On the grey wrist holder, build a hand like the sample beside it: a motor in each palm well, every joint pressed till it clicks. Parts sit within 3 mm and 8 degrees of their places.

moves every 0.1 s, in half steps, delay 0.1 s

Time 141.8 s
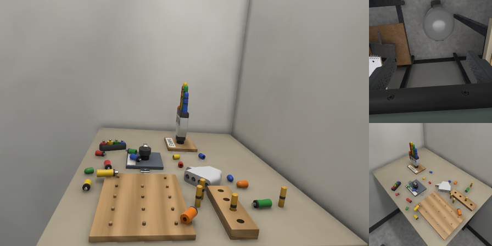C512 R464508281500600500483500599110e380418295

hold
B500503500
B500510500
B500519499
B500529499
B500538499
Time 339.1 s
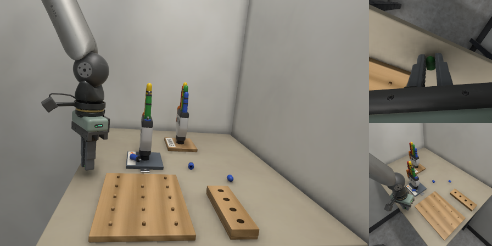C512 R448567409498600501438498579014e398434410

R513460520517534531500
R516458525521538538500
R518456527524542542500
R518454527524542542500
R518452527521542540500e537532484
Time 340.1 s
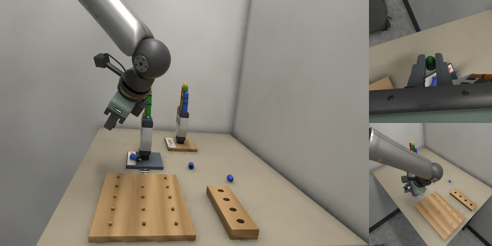C512 R457542422453570555523450583014e413447400

R528454526521544540500
R528456526522544542500
R528456526524542542500
R530456524523542540500
R531456522521542540500
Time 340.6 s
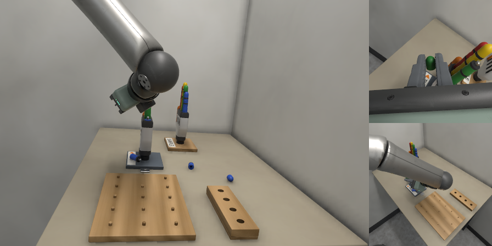C512 R466528430463534586576458549014e418453392

R534458523521542540500
R535460521521542540500
R535460519519542541500
R533464517519540539500
R525480513515530530500
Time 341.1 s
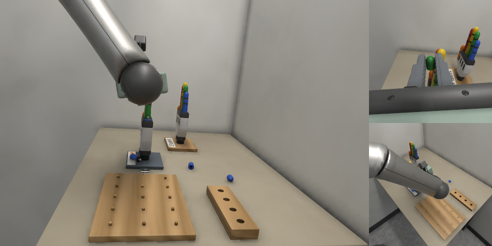C512 R475517436490508599598484512014e416450389

R516496509510520518500
R507508505504510509500
R502512502500504502500
R500510500
hold
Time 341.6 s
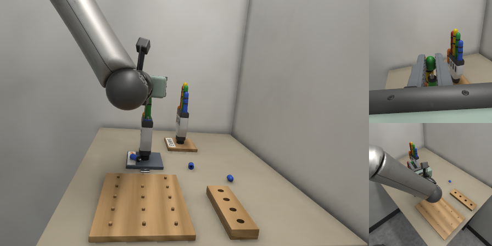C512 R479516438507500600600500493014e415449389

hold
hold
R500506500
R500512500
R500514500
R500512500
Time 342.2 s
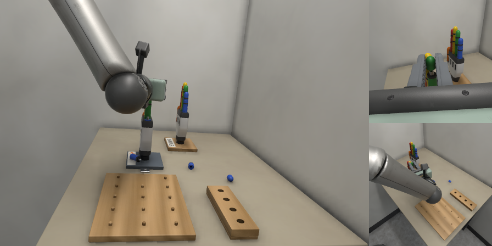C512 R479518438506500600600500494014e416450389

R500514500
R500520500e510510506
R500524500
R500528500
R500522500
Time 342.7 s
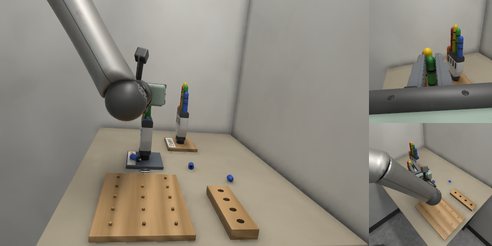C512 R479520438506498600600499494014e417452389

hold
hold
R500510500
R500500502
R500498500
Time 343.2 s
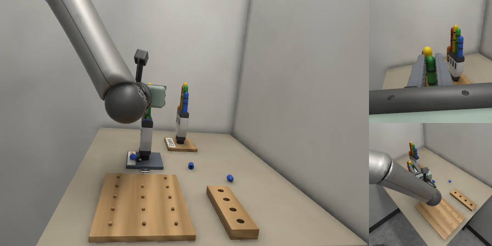C512 R479520438506498600600499494014e417452389

R500498500
hold
hold
R500498500500500500510
R500498500500500500508
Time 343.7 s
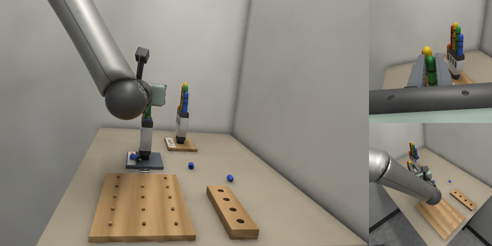C512 R479520438506500600600500494014e417452389

hold
hold
hold
hold
R498498490
R498496480
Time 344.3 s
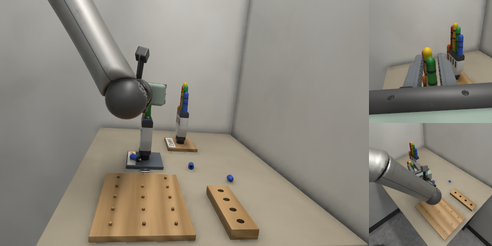C512 R479520437506500600600500494022e417451389

R497500470496502501500
R495512466490504502500
R487540470480510504500
R483570477471516507530
R480592482462520506500
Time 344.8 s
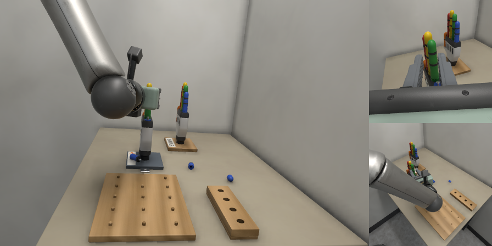C512 R477526430512511599599501488022e415449387

R479604480459520507500e494490528
R480606482461520509500e501498531
R482600484465518508500
R487580489473512506500
R494556499482508504500
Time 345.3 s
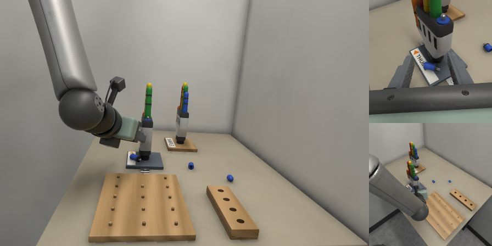C512 R471555425527547584595500469052e415449394

R499534506
R502514508
R503504503498500500500
hold
hold
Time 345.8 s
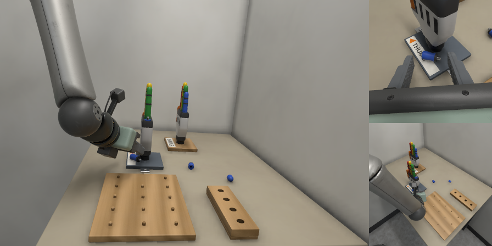C512 R471560426529550582594500467052e416450395

R500500500
R500502502
R505512511
R509522523
R510528528
R508528525
R506522519
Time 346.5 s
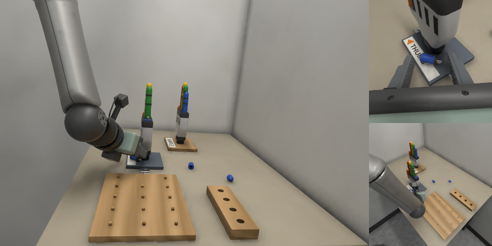C512 R473565431528550582594500467052e419454398

R505512511
R501504506
R500502502
hold
R500500498500500500460
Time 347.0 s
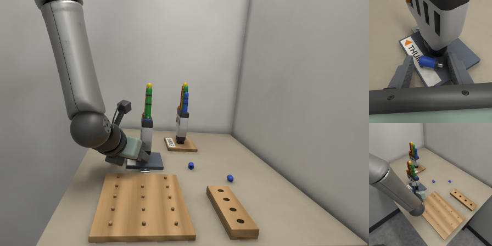C512 R474567433528550582594500467052e420456398

R500500498500500500460
R500500500500500500460
hold
R500500500
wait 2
R499490494
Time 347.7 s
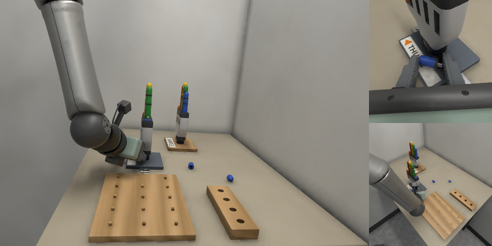C512 R474567433528550582594500467037e420456398

R496480491
R483470487500498500500
R466466487500494500500
R439480495500486500500
R419500504502480500500e490488502
